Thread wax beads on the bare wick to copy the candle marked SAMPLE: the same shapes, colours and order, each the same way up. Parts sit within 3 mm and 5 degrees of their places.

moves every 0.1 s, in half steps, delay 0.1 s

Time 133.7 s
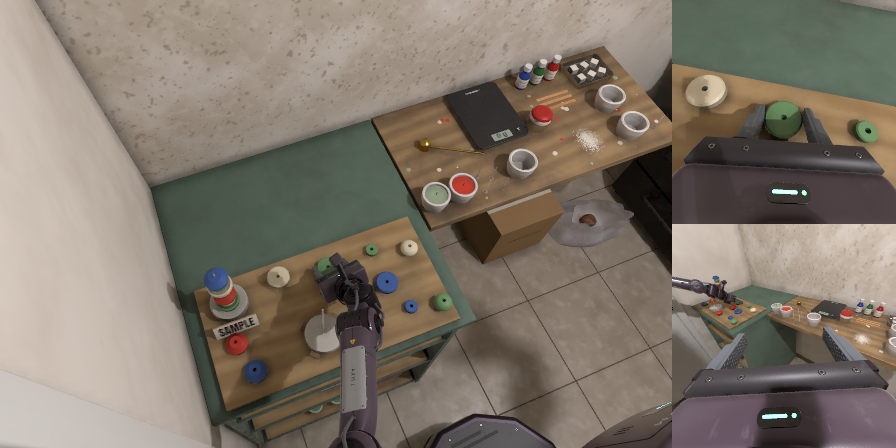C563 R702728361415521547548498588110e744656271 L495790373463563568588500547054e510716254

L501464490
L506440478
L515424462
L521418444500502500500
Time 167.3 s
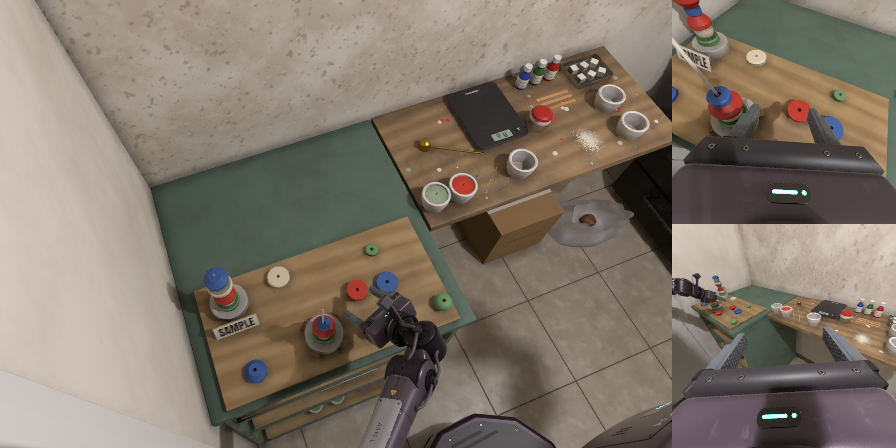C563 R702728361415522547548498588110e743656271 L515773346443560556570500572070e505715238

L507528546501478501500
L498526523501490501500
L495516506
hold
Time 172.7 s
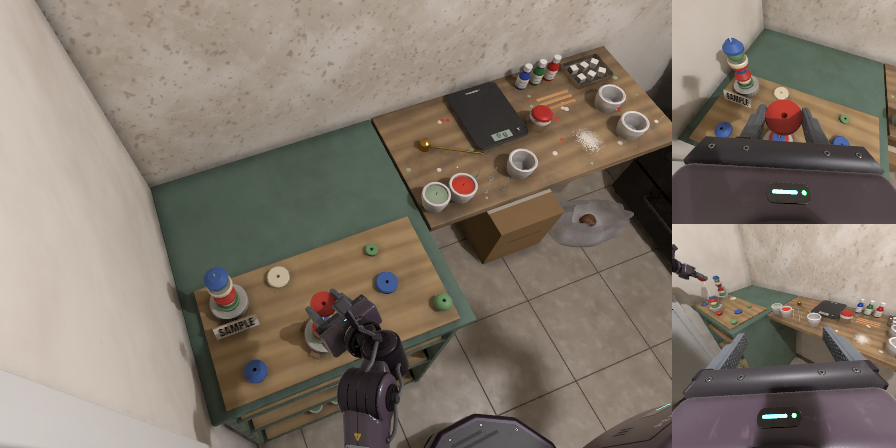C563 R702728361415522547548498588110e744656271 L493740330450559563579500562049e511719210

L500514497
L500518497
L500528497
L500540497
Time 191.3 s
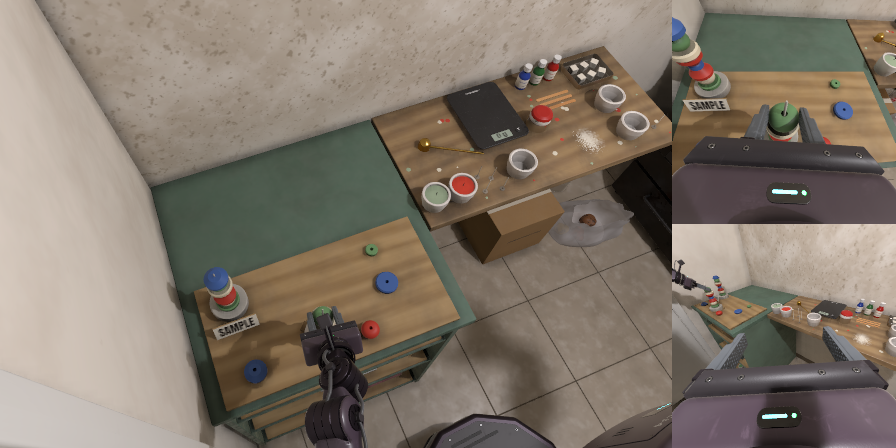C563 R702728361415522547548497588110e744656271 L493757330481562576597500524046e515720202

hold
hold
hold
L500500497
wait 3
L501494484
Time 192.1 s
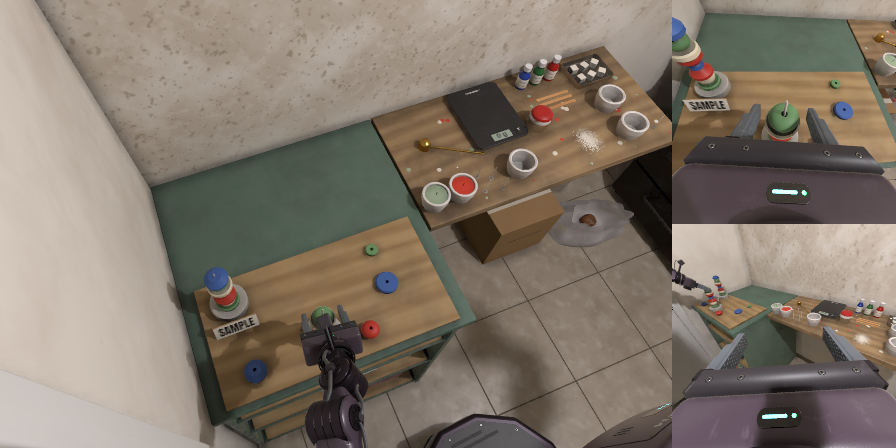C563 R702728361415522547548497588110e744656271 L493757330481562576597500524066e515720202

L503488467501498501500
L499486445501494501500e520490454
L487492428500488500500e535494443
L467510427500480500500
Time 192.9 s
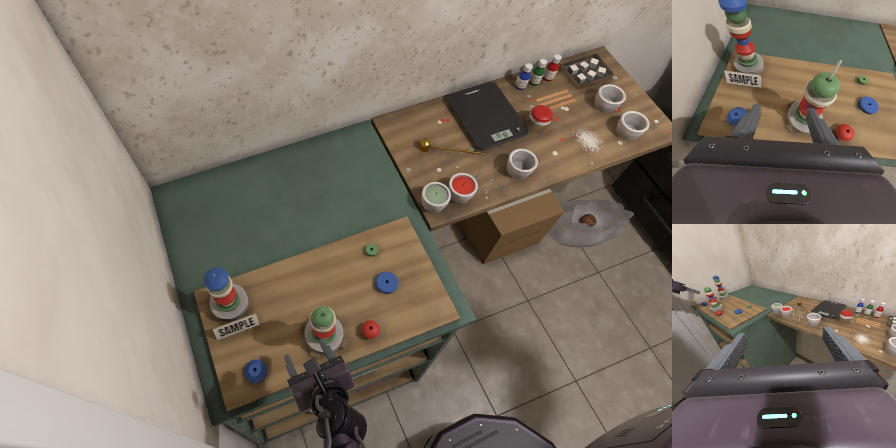C563 R702728361415521547548497588110e744656272 L478764309460561569587500550066e527721187

L413552480503466503500
L421546480501468501500e506530527
L431544481501472501500
L454538488501482501500
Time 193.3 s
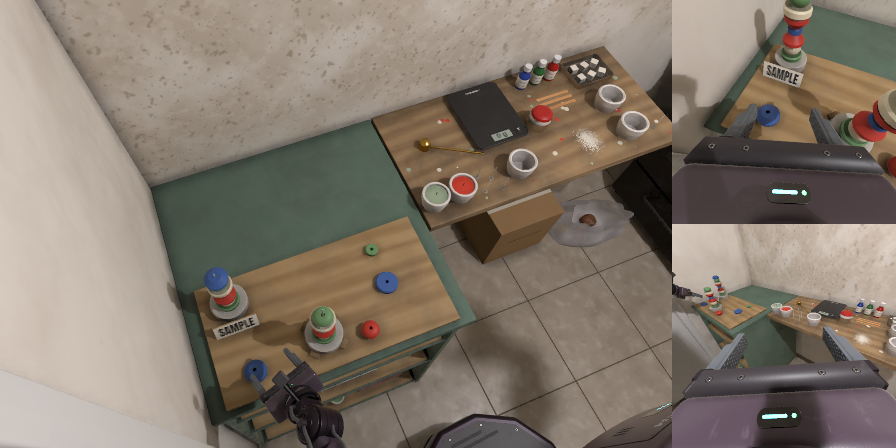C563 R702728361415522547548497588110e744656271 L462774306446560560574500567076e528727193

L476528497501490501500
L490514502
hold
L501498499
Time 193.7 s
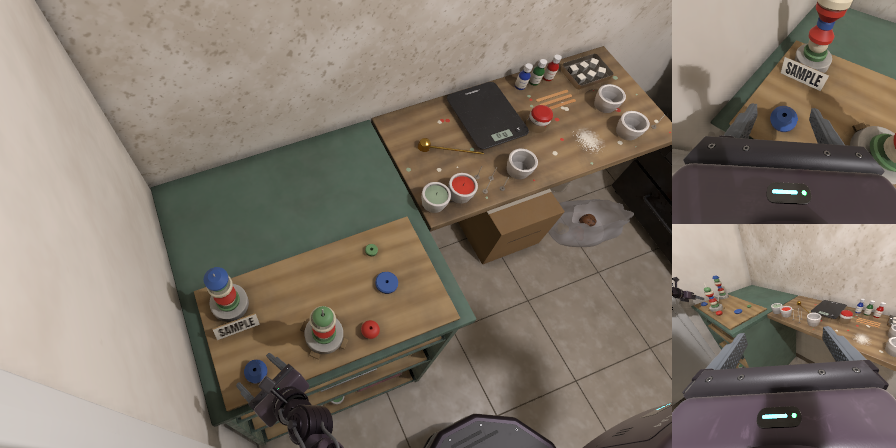C563 R702728361415522547548497588110e744656271 L457779305442559556569500572076e528728195

hold
L499500499
L497508503
L495518509
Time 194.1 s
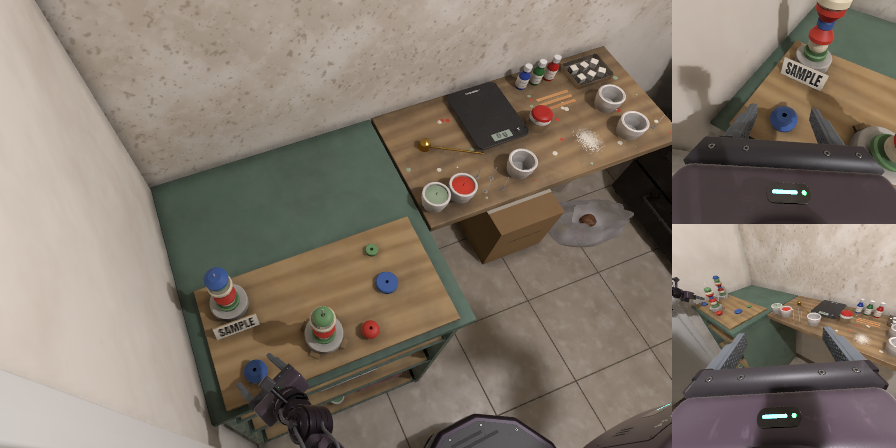C563 R702728361415522547548497588110e744656271 L456779305442559556570500572076e528729195

L489532512
L488542513
L492540509
L497528503500500500460
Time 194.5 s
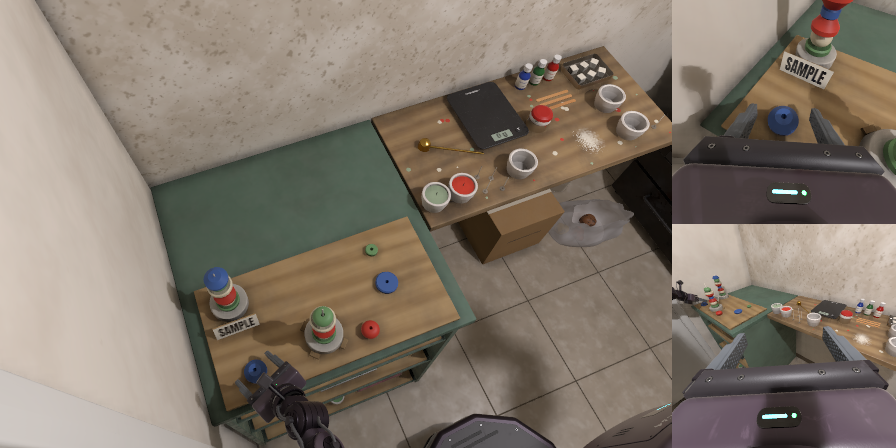C563 R702728361415522547548498588110e744656271 L454788308442559556570500572076e527731201

L500516500500500500460
L499506499500500500460
hold
hold
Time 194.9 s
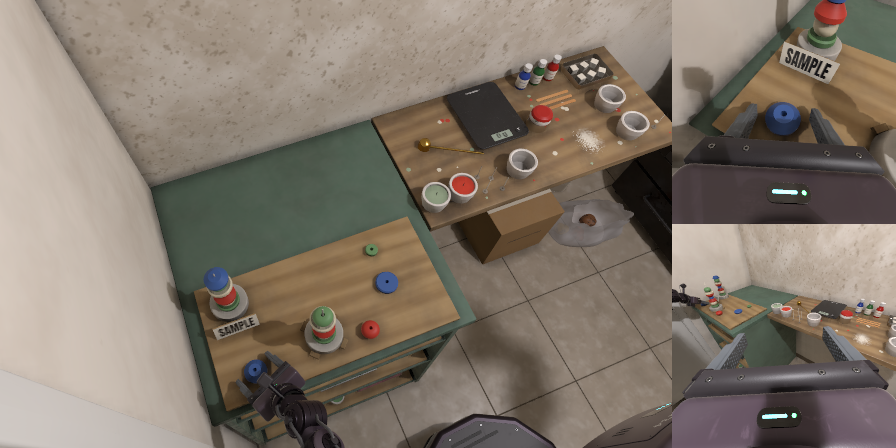C563 R702728361415522547548497588110e744656271 L454790309442559556570500572075e527732202

L501500499500500500460
L501498499500500500460
L501498499500500500490
L500498497500500500490
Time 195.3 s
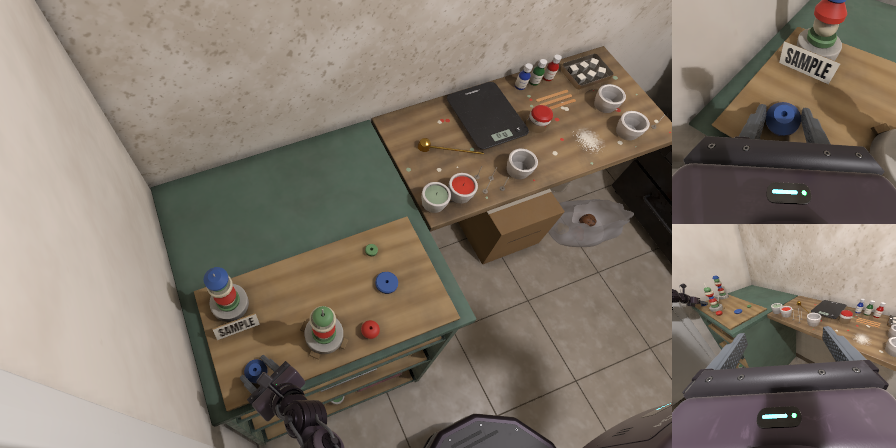C563 R702728361415522547548497588110e744656271 L454790309442559556570500572050e527732202

L500500497500500500490
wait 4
L501486499
L503468500e501496493
L511444502500504500500e501490484
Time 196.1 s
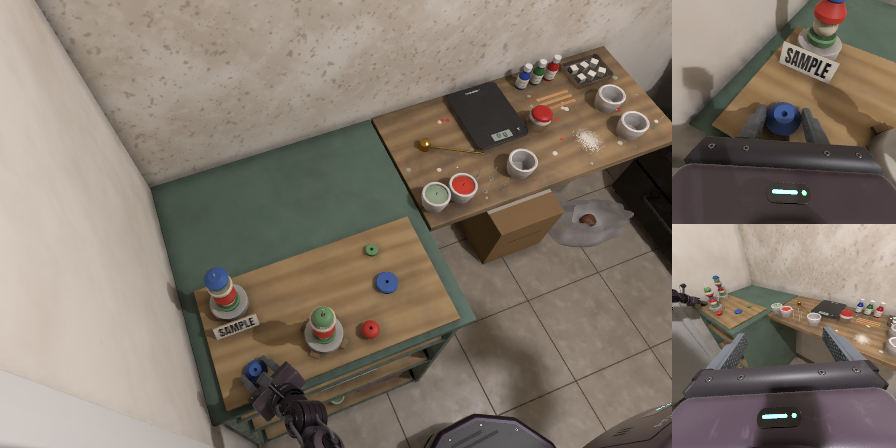C563 R702728361415522547548497588110e744656271 L454788309442559556570500572050e527731201

L527430506501508499500
L542420511501510499500
L553418513500514500500
L555414514500514500500e495484482
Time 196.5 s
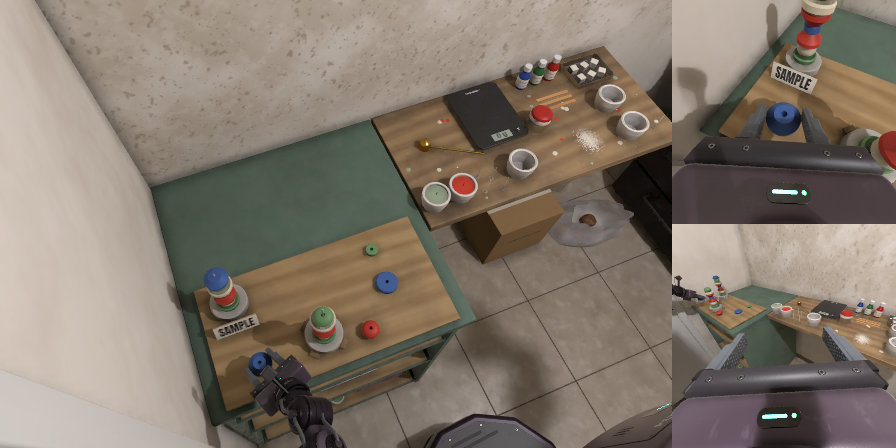C563 R702728361415522547548497588110e744656271 L461773311446559560574500567050e526727195

L552414514500514500500e495490490
L549412515500514500500e491490498
L547414513500512500500e486490504
L543418512500512500500e482490511
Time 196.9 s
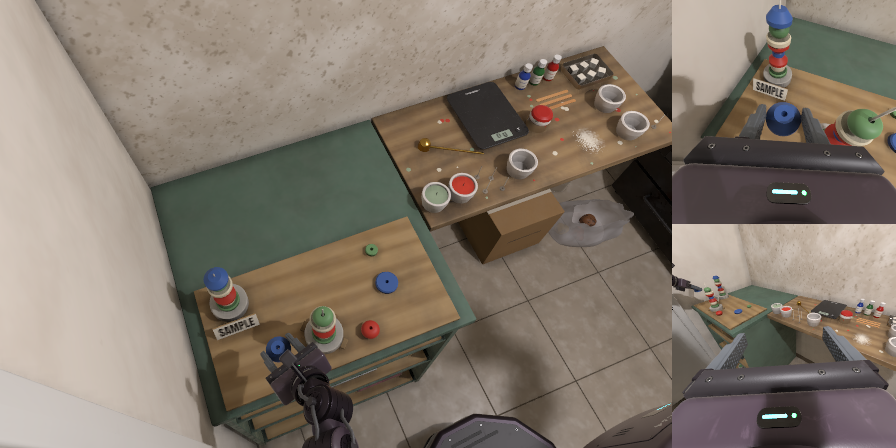C563 R702728361415522547548498588110e744656271 L473754314452559565581500559050e524725194

L539426511500510500500
L529444507501508499500
L519464503501506499500
L510482501
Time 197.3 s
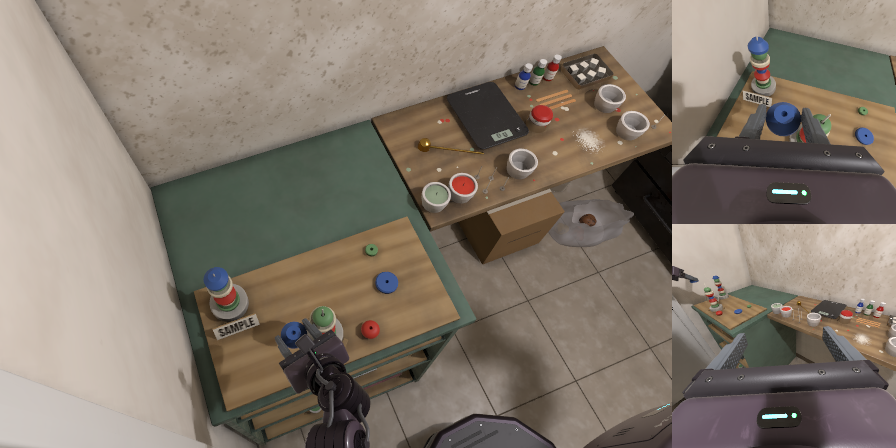C563 R702728361415522547548498588110e744656271 L480740317457559568584500554050e521723196

hold
hold
hold
L507498507
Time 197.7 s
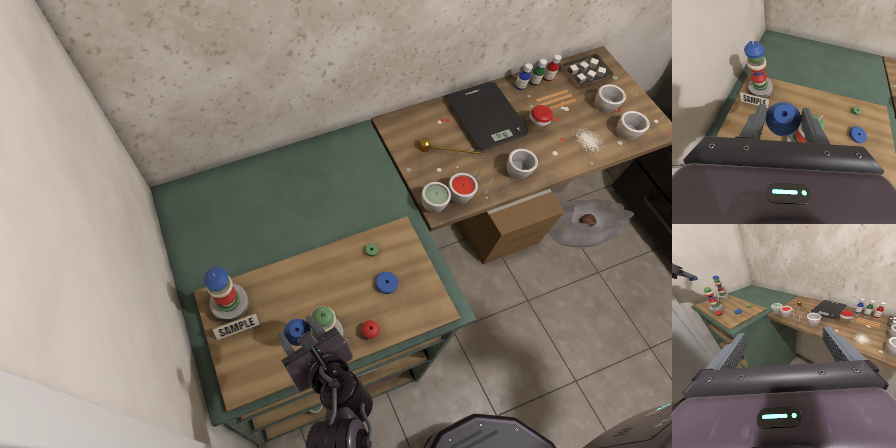C563 R702728361415522547548497588110e744656271 L481739317457559569585500553050e521723197

L519498517
L531498531
L540500539
L540502539
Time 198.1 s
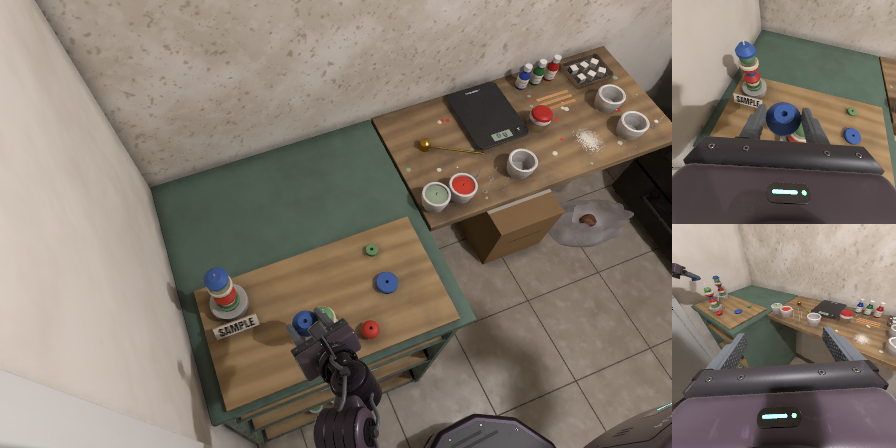C563 R702728361415522547548497588110e744656271 L487739323457559569585500553050e517723202

L534502534
L524506521
L515508511
L507510504
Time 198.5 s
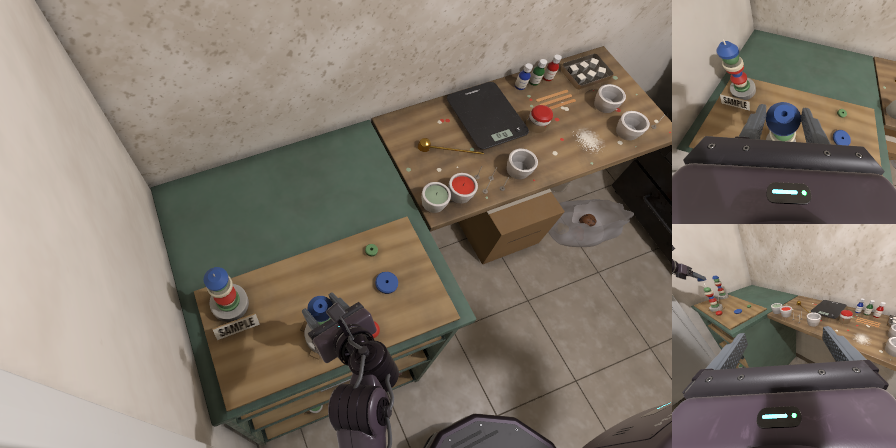C563 R702728361415522547548498588110e744656271 L493740329457559568585500553050e516724206

L501510499
L500514497
L500518497e506502497
L500526497e507502493
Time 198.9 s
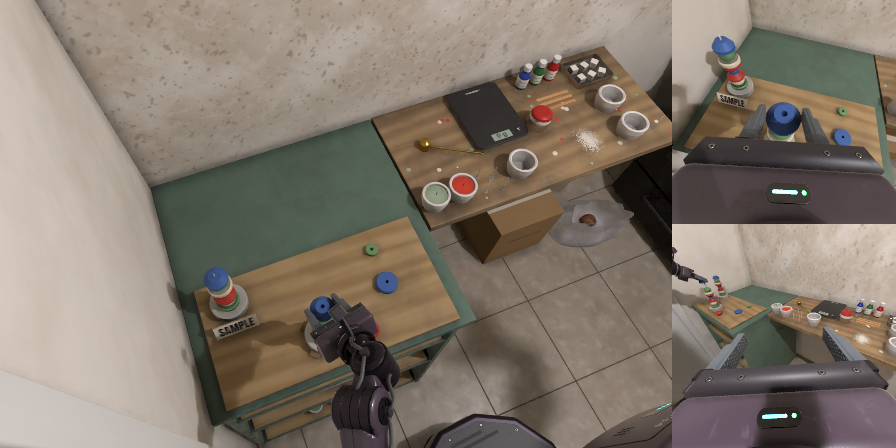C563 R702728361415522547548497588110e744656271 L493744330457559568585500553050e517724205

L500534497e505498491
L500530497
L498522496500500500524
L498510496
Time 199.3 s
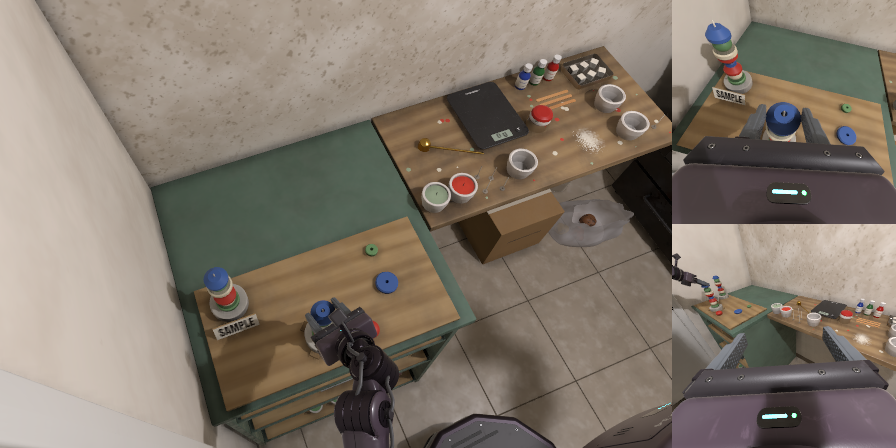C563 R702728361415522547548497588110e744656271 L493750330457559568585500553050e517724203

hold
L501500499
hold
hold
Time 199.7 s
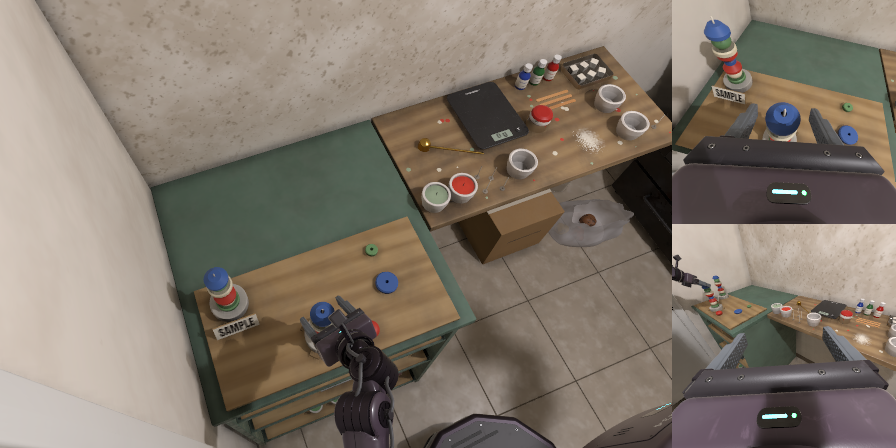C563 R702728361415522547548498588110e744656271 L493750330457559568585500553074e517724203

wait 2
L505496488
L512492475500500500536
L515486457
L514482440e516480447
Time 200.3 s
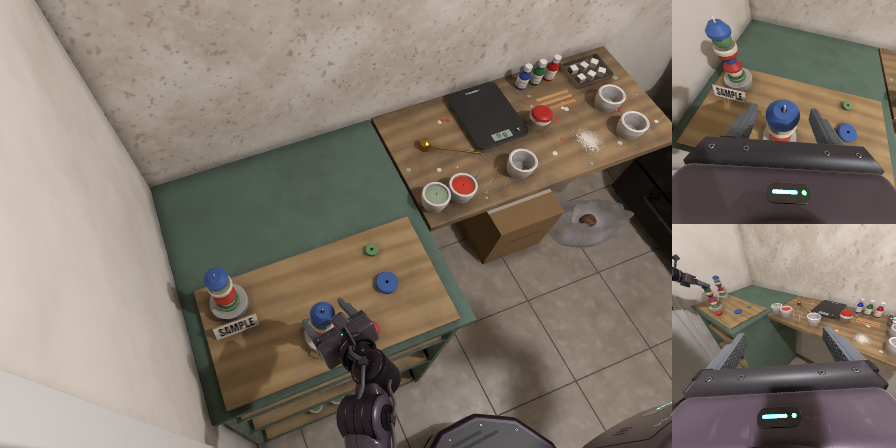C563 R702728361415522547548498588110e744656271 L495749326457559568585500553074e518721198

L509476427e531480436
L505472420e545484433
L498472425e549490440
L492476434
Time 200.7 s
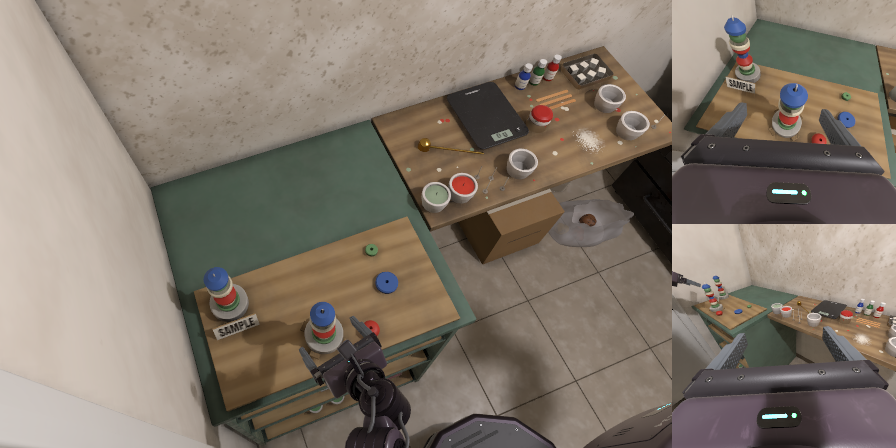C563 R702728361414521547548497588110e744656271 L497744311457559569585500553110e527718184

L492482452
L493488469
L495494485
hold
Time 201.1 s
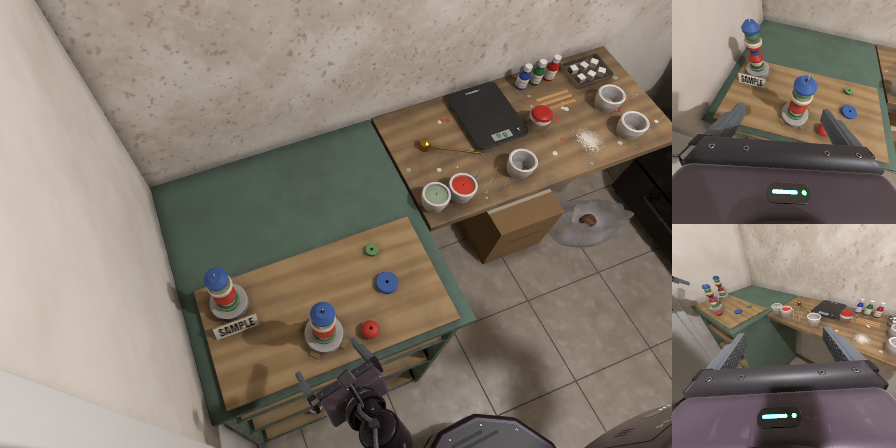C563 R702728361415521547548497588110e744656271 L496741302457559568585500553110e533717179

hold
hold
hold
hold
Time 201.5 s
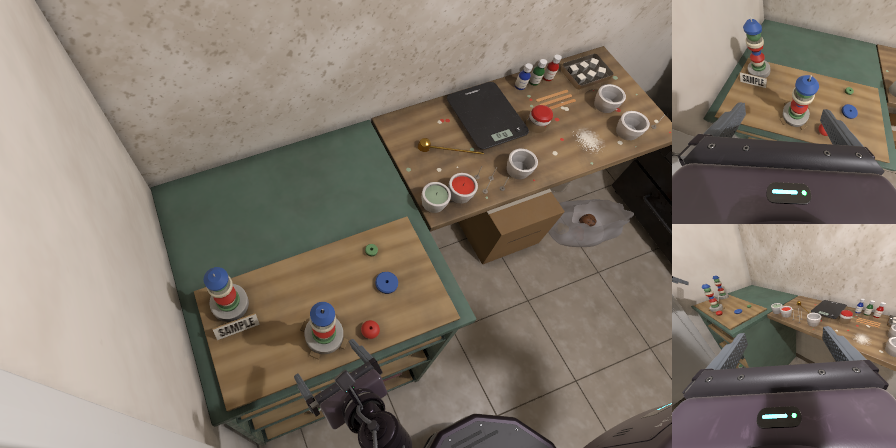C563 R702728361415522547548498588110e744656271 L496741302457559568585500553110e533717179

hold
hold
hold
hold
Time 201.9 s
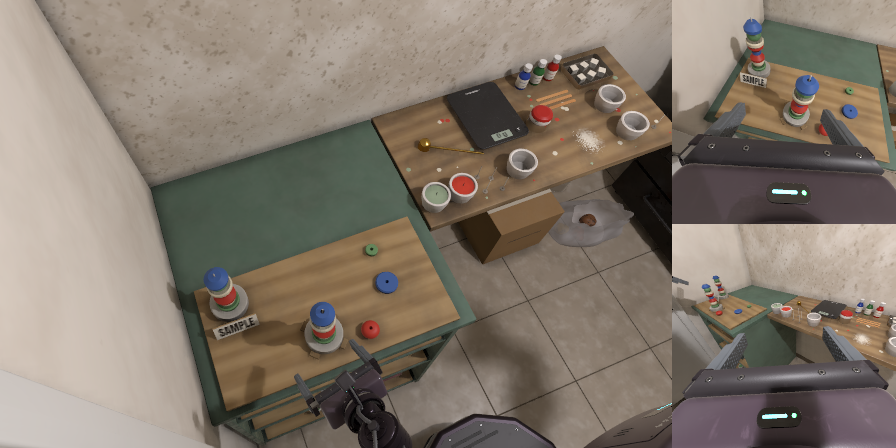C563 R702728361415522547548498588110e744656271 L496741302457559568585500553110e533717179

done
